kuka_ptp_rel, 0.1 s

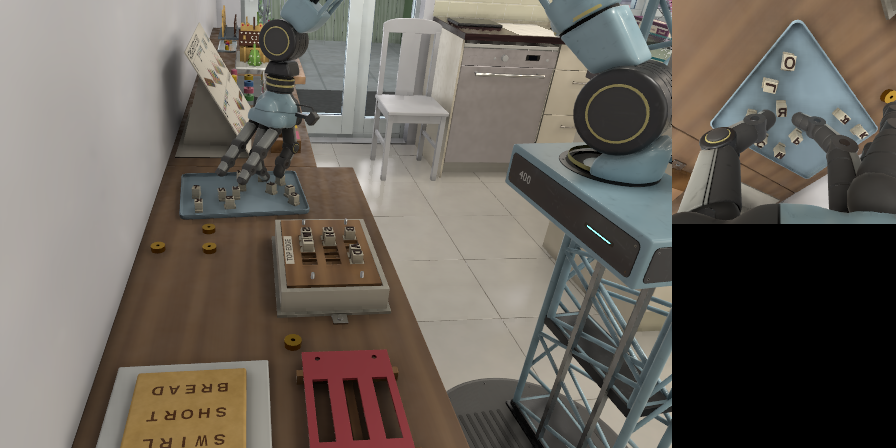R joints 55 40 20 106 -10 35 -72, 584 -386 60, 9 8 -99, 75 65 12, 21, tips 0 -24 176, 30 125 157, 0 21 178, -30 125 157. Torso joints 531. Base. Camera 728 715 545, -23 -84 -48, -97 23 7

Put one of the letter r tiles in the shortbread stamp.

PTP_REL {A1 -0.02, A2 0.45, A3 -0.02, A4 0.01, A5 -0.28, A6 -0.37, A7 -0.34}
GRIP(21.4)
